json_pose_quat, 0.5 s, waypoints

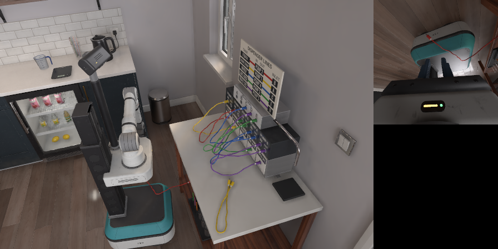R 39 373 462, -12 -47 -87, 96 -27 1, 28. Base. Camera 333 -1244 1997, 6 78 -63, 99 -12 -6
{"arm": {"position": [0.039, 0.373, 0.462], "rotation": [0.154, 0.772, 0.585, -0.198], "gripper": 0.028}, "base": [0.000, 0.000, 0.000]}

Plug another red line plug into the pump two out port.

{"arm": {"position": [0.021, 0.353, 0.371], "rotation": [0.036, 0.587, 0.779, -0.216]}}
